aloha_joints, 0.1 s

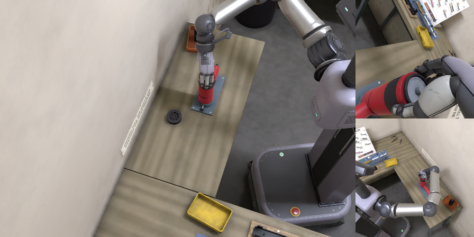R joints 126 63 56 99 -43 -67 -62, 461 -181 169, 0 -1 -100, 9 100 -1, 51, tips 13 7 105, 18 69 105, 4 72 105, -10 67 102. Torso joints 712. Camera 627 664 1480, -3 -47 -88, -99 11 -3
[2.194, 1.105, 0.975, 1.720, -0.756, -1.170, -1.087, 0.63, 0.013, 0.007, 0.105, 0.018, 0.069, 0.105, 0.004, 0.072, 0.105, -0.010, 0.067, 0.102, 0.712]

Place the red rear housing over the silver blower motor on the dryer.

[2.400, 1.217, 0.808, 1.964, -1.096, -0.892, -0.371, 0.44, 0.013, 0.022, 0.104, 0.017, 0.060, 0.104, 0.004, 0.066, 0.105, -0.010, 0.064, 0.101, 0.712]
